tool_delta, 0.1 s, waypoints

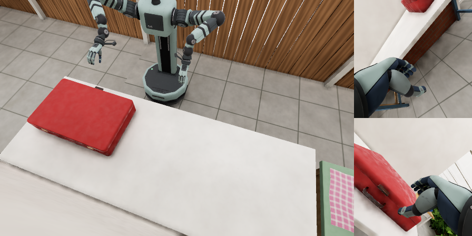R -527 879 903, -17 82 -55, -26 -57 -78, 60, tips 12 3 105, 17 76 106, 3 75 105, -10 76 102. L 31 1039 898, 0 100 0, 27 0 96, 44, tips 13 -11 104, 18 -68 105, 3 -68 105, -10 -68 102. Base. Camera 1082, 0 87 48, 100 0 0

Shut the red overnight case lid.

done
